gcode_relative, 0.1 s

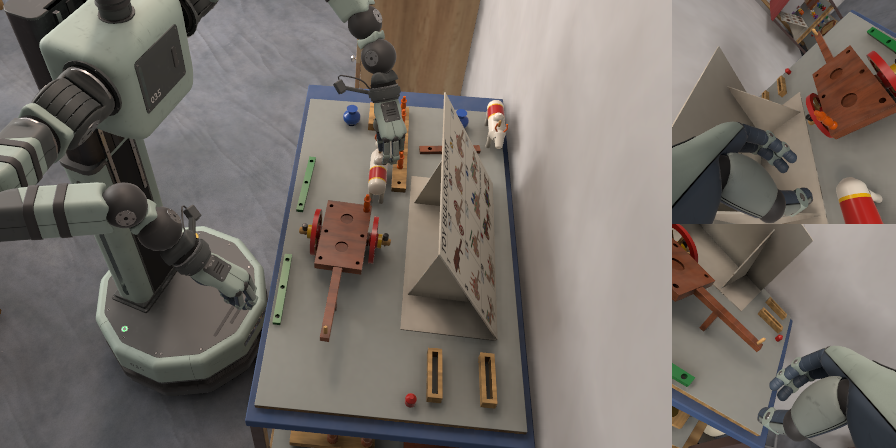R 469 -333 184, 8 0 -100, 99 9 8, 18, tips 13 24 105, 19 55 106, 5 54 106, -9 33 55. L 573 117 176, 2 -1 -100, -66 75 -2, 27, tips 12 -20 104, 20 -59 105, 5 -59 105, -8 -34 55. Base. Camera 859 -834 1171, -24 58 -78, 92 40 2

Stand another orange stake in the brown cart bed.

T1 G91 G1 X-0.1 Y-0.3 Z-0.1 A0.0 B0.0 C0.0 S18.2
T2 G91 G1 X1.0 Y20.1 Z-5.9 A0.1 B0.2 C-4.2 S26.9
